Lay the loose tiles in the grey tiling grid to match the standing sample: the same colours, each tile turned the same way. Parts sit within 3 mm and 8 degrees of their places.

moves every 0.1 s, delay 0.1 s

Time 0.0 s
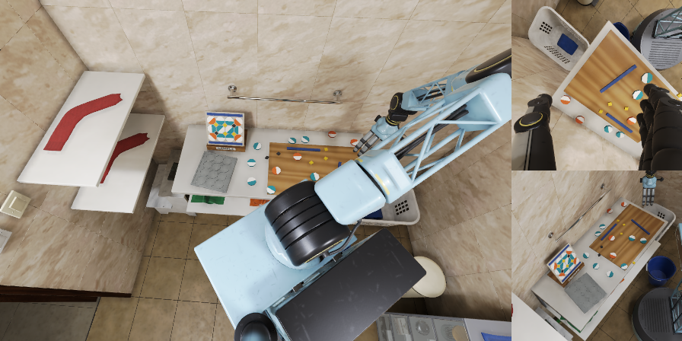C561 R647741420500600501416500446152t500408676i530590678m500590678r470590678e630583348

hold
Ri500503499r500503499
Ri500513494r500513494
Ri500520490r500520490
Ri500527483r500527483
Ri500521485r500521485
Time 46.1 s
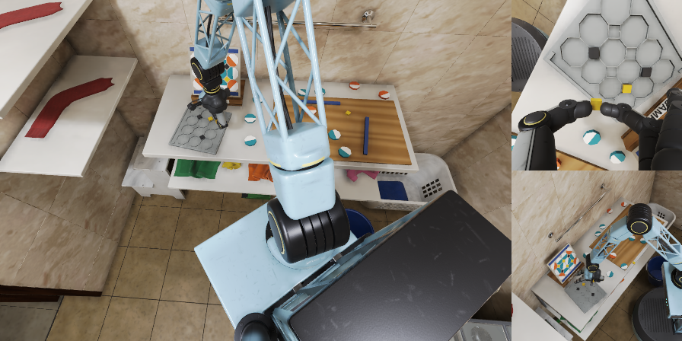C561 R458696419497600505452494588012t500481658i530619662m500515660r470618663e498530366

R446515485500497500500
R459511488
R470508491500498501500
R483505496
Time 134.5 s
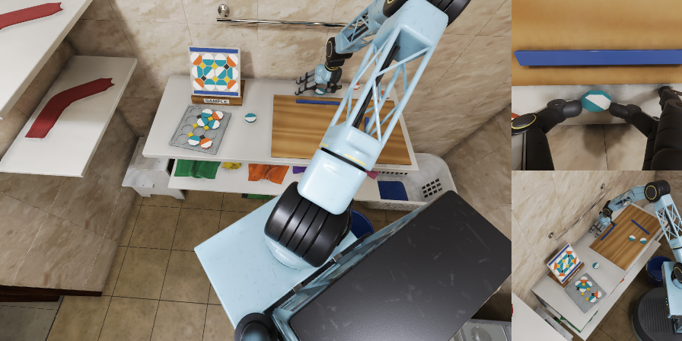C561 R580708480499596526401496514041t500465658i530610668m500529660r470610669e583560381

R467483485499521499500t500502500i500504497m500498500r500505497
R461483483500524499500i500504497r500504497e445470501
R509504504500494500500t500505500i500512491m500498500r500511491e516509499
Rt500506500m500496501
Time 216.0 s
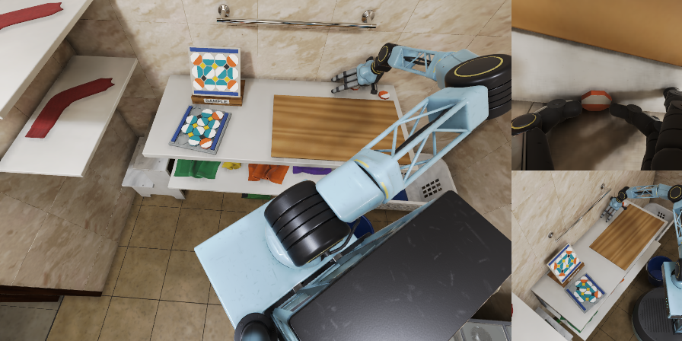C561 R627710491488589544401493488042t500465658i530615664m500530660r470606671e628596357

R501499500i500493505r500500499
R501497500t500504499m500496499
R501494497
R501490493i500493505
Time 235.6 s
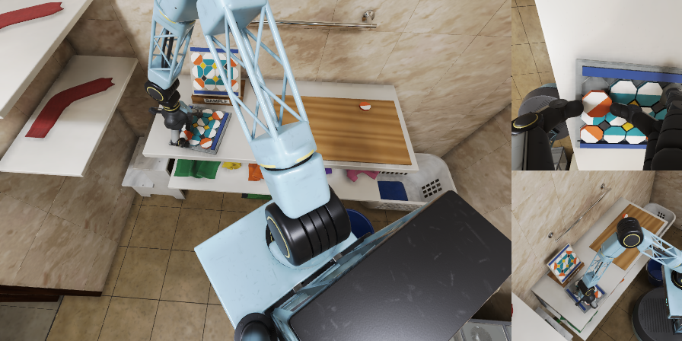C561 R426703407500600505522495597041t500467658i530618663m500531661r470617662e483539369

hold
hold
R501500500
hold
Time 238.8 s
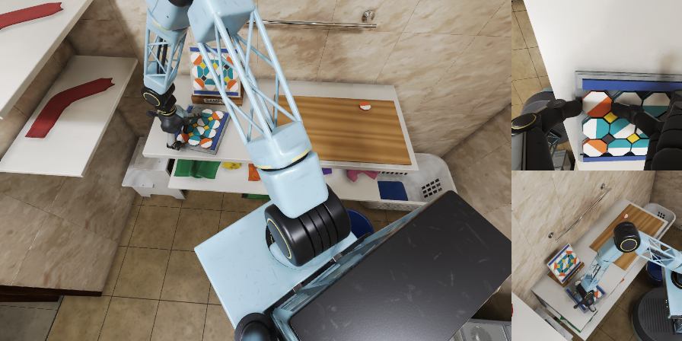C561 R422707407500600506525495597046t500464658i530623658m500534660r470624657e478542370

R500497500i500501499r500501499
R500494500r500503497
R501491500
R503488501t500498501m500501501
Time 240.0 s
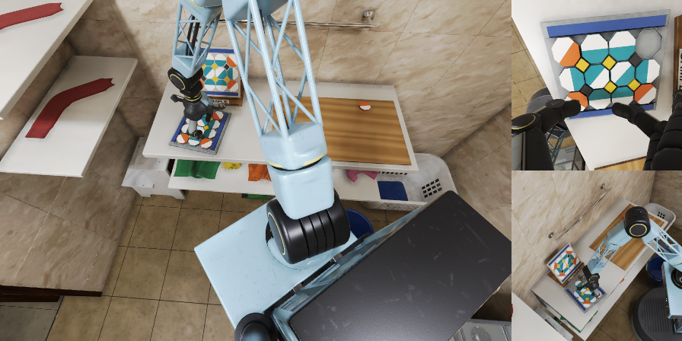C561 R451696413501600505541495591049t500463659i530624657m500535661r470622659e496531367

R567500516499511499500e535494503
R567500516499511500500e535495503
R567500516500512500500e535496502
R568499515500512500500e536497502
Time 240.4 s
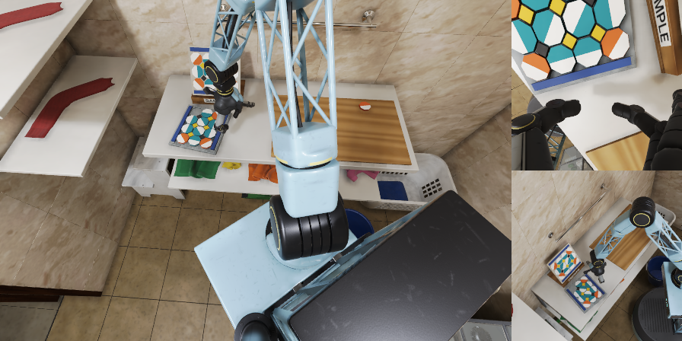C561 R479696420501600504555495583049t500463659i530624657m500535661r470622659e511528368

R567500514500511499500e536499502
R567500515500511499500e536500502
R567500516500512500500e535501502
R567500516500512500500e535502502
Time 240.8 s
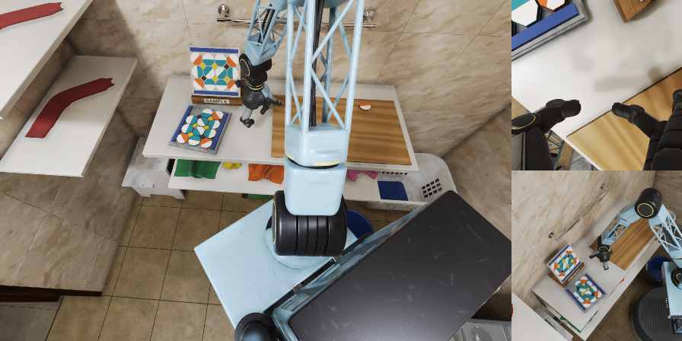C561 R506696426503600504568495573049t500463659i530624657m500535661r470622659e526527369

R567500515500511500500e535504501
R567500515499511499500e536505501
R567499516500512499500
R567500516500512500500
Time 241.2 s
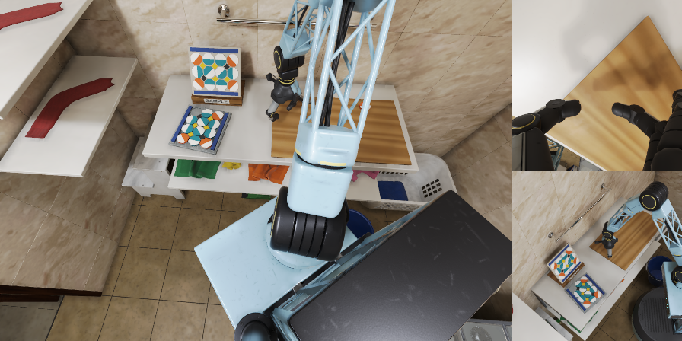C561 R534696432503600503579496561049t500463659i530624657m500535661r470622659e542529369

R567500515500511500500
R567500515500511500500
R567500516500511499500e533511500
R567500515500512499500
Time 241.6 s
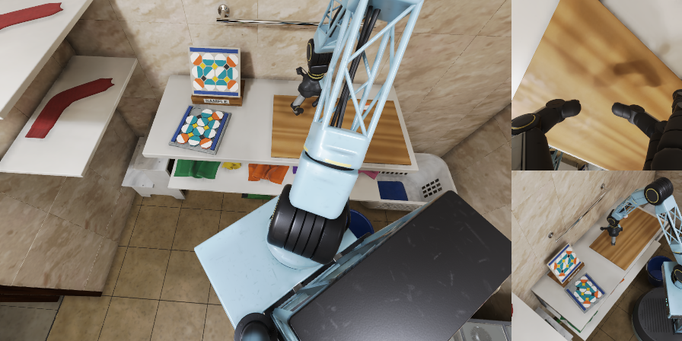C561 R562696438503600502588497547049t500463659i530624657m500535661r470622659e556532369

R568500515500512500500
R567500516500511500500
R567501516501511499500e531518502
R566503516501511499500
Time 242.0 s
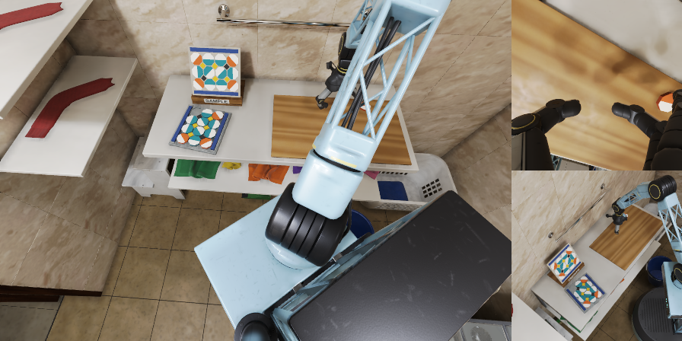C561 R590696445503600501595497532049t500463659i530624657m500535661r470622659e570538370

R567506515500512500500
R564510515500511500500
R558513513500510499500
R547512511501508499500e522525506
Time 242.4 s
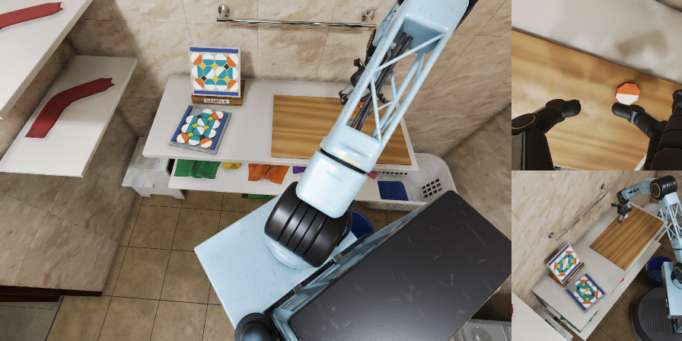C561 R617699451503600500599497516049t500463659i530624657m500535661r470622659e582549372

R535510508501506499500
R523507505501504499500
R512504503
R505502502
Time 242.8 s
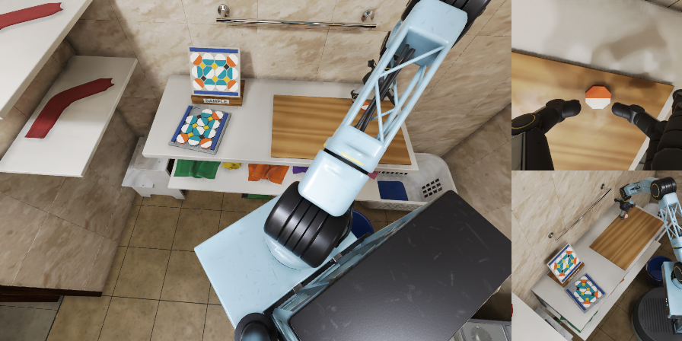C561 R630703454503600500600497508049t500463659i530624657m500535661r470622659e590558375

hold
hold
hold
R500499499500501500500
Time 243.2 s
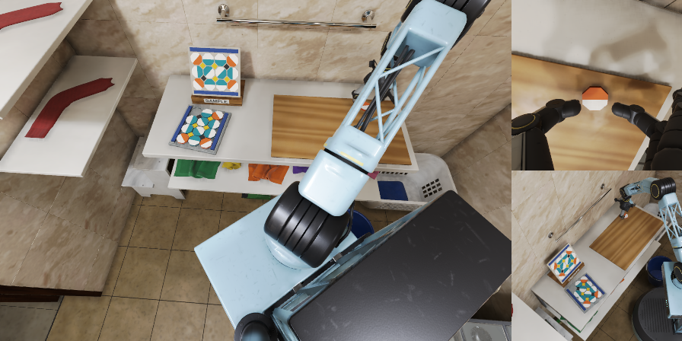C561 R631703454504600500600496508049t500463659i530624657m500535661r470622659e590559375

hold
hold
hold
R499506500500498500500
R498512500500497500500
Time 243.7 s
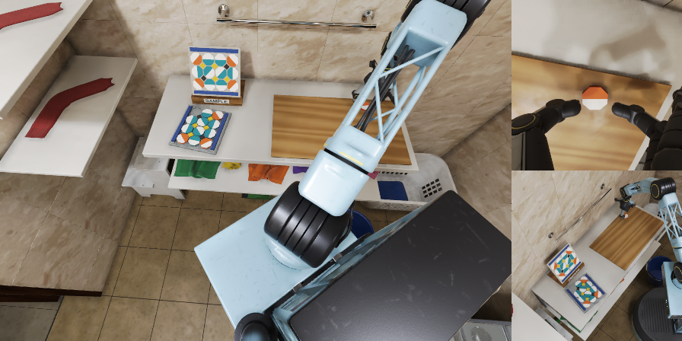C561 R631703454504600500600496508049t500463659i530624657m500535661r470622659e590559375

R498513499
R499510499t500502499m500499499r500503498
R500506499t500505499m500495499
R500504500
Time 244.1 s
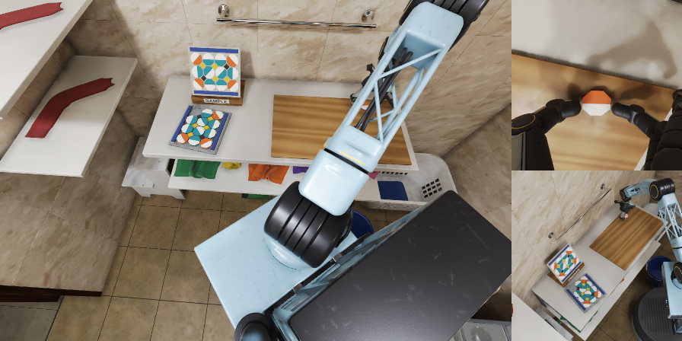C561 R631708454504600500599496510048t500463659i530624657m500534660r470623658e591561376

Rm500495500
Rt500502500m500495500
Rt500503499i500499501m500497499r500499501
Rt500504499i500495505m500496498r500494505
Ri500493506r500493506
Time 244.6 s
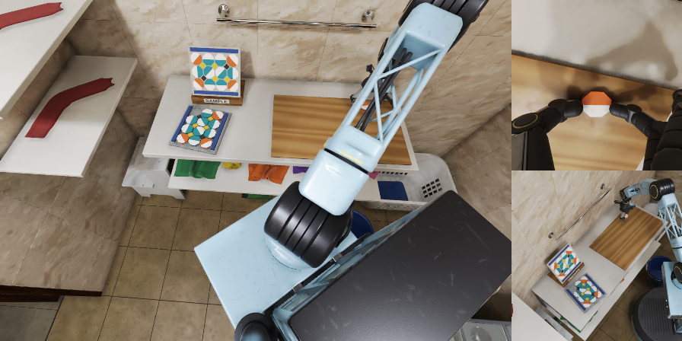C561 R631708454504600500599496510041t500466658i530624657m500531661r470624657e591562377

Ri500493506r500492506
R500499500i500493505r500492506
Ri500493505r500492506
R500498500i500493505r500492505
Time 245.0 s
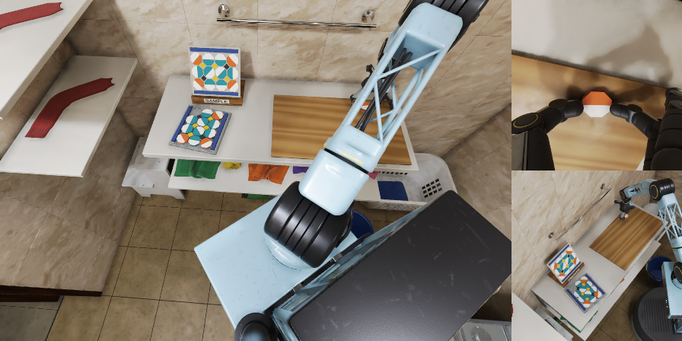C561 R631708454504600500599496510041t500467658i530617664m500531660r470615664e591562377

R500497500i500493505r500493505
hold
hold
hold
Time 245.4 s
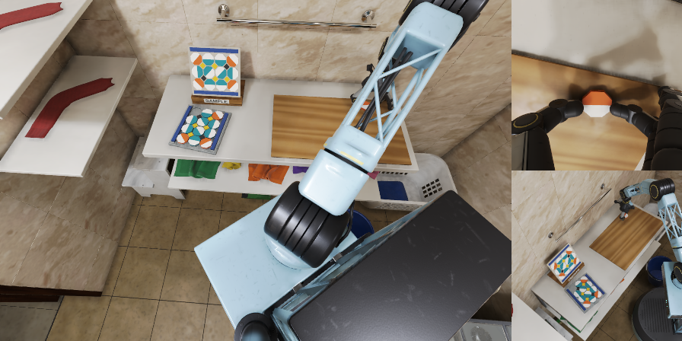C561 R631708454504600500599496510041t500467658i530608670m500531660r470607670e591561376

R500498500
R499496499501499500500t500503499i500501499m500496499r500501499
R495492497501497500500i500502498m500497499r500503498
R489489494500494500500i500504497r500505497
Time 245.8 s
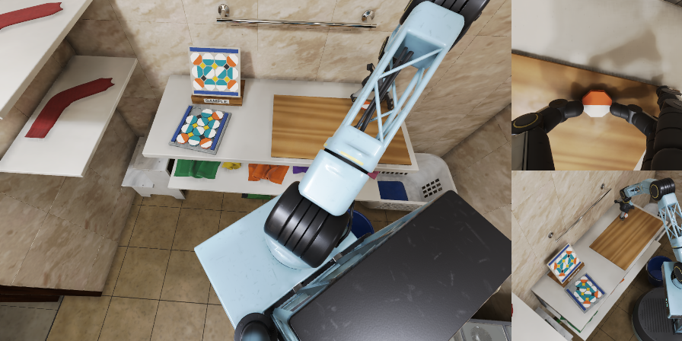C561 R631707454504600501599496511041t500467658i530608670m500531661r470606671e591560376

R479485490500489500500t500502499i500505497r500506496
R468483484500483500500i500505497r500505496e492473484
R455481478499476500500i500504497r500504497e489468480
R445482474499470500500i500503498r500504497
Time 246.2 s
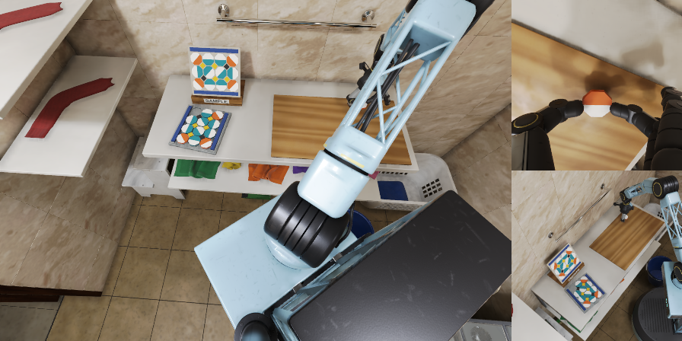C561 R621701449504600502595496529041t500467658i530613666m500531661r470613666e588552371

R439487474499467500500i500503498m500498499
R437492474499467501500i500502498r500502498
R437497476499467501500i500501499r500502499e487479487
R437499478499467501500r500502499e487483490
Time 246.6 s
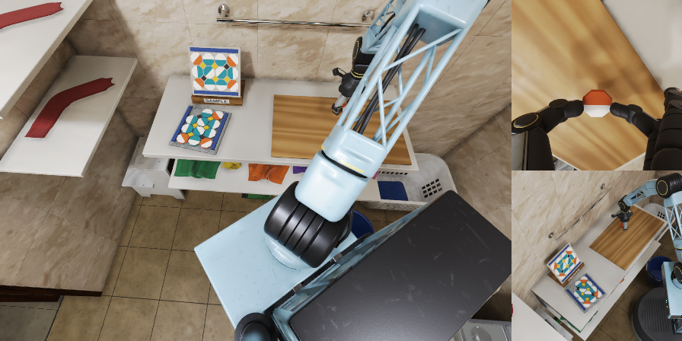C561 R596696438503600503572495569041t500467658i530616664m500532661r470616664e581539364

R436500480500467501500e485486494
R436500482500467501500i500501499r500502498e484488496
R435500483499467500500e484491499
R435499485499467500500
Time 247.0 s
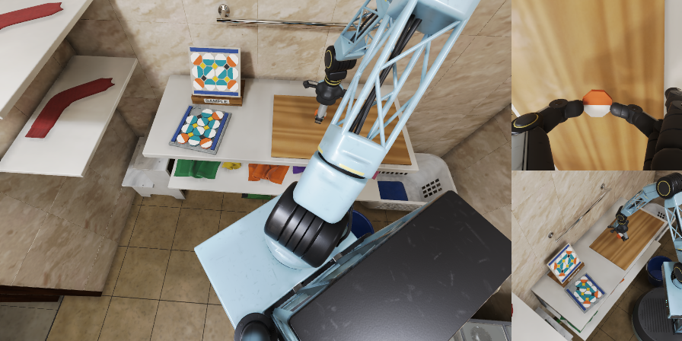C561 R569696430502600505532495595041t500467658i530617663m500532661r470618662e574533361

R435500488499468501500r500499500
R435500490500468501500
R434500492500467501500
R433499494500467500500e483502511
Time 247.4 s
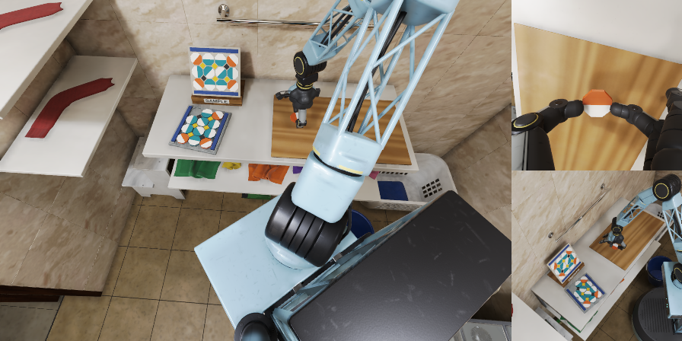C561 R542696426500600505485495599041t500467658i530618662m500532661r470618662e565530363

R434500497500467500500
R434500499500468501500
R434500502500468501500
R434500504500467501500
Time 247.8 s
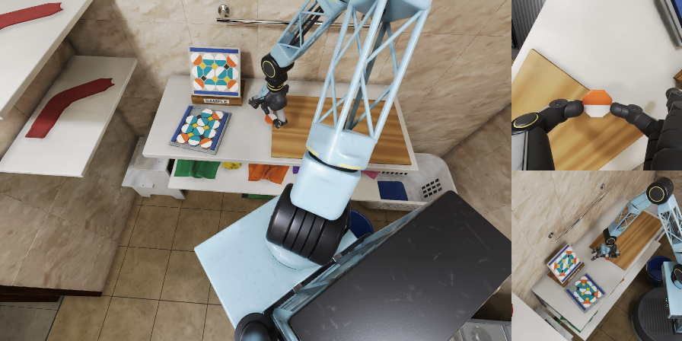C561 R514696424498600504441495581041t500467658i530618662m500532661r470618662e557532368

R434500506500467500500e485518523
R434500508500467500500
R434500510500468501500
R434500513500468501500
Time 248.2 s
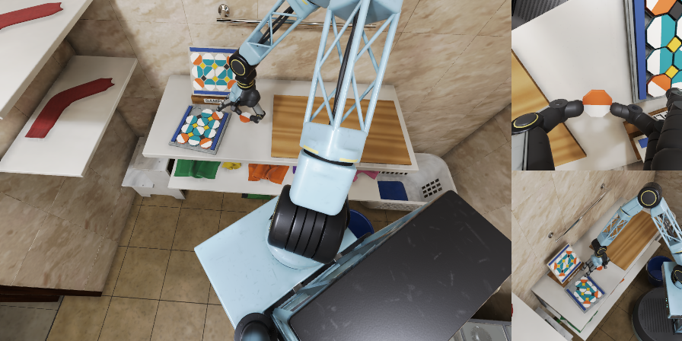C561 R487696427497600503410496544041t500467658i530618662m500532661r470618662e550538377

R435501515500467501500
R435502517500467501500e480535530
R436506519500467501500e477540531
R438510521501468501500e473542530
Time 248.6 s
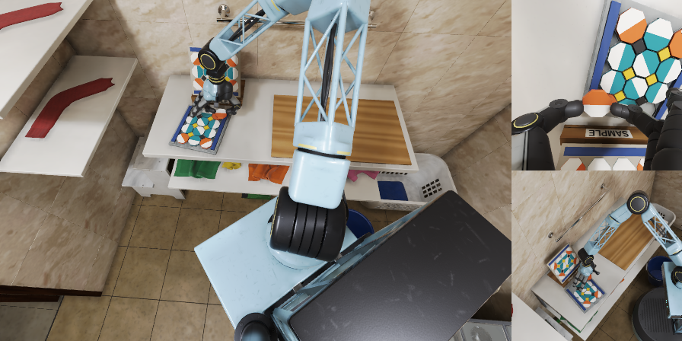C561 R460697434495600500400495499041t500467658i530618662m500532661r470618662e542551389

R443513521501471501500e471542527
R451513520501474501500e471539522
R462511516501480501500e476531516
R473509512501486501500e482522510
